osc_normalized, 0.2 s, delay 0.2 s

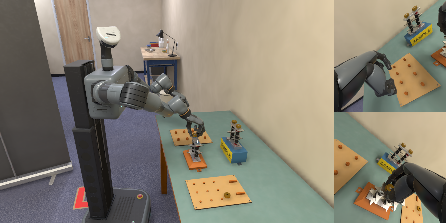R 537 -90 157, 0 0 -100, 98 21 0, 20, tips 17 27 124, 25 62 124, 6 65 125, -14 43 56. L 445 136 204, 0 -1 -100, -97 -25 0, 15, tips 17 -25 108, 26 -69 109, 6 -44 75, -13 -40 67. Base. Camera 478 -1142 754, -8 91 -40, 100 9 0

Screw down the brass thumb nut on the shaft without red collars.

[0.000, -0.010, -0.002, -0.007, -0.005, -0.664, 0.91, 0.000, 0.000, 0.000, 0.000, 0.000, 0.000, 0.000, 0.000, 0.000, 0.000, 0.000, 0.000, 0.000, 0.000, 0.000, 0.000, 0.000, 0.000, 0.69, 0.000, 0.000, 0.000, 0.000, 0.000, 0.000, 0.000, 0.000, 0.000, 0.000, 0.000, 0.000, 0.000, 0.000, 0.000]
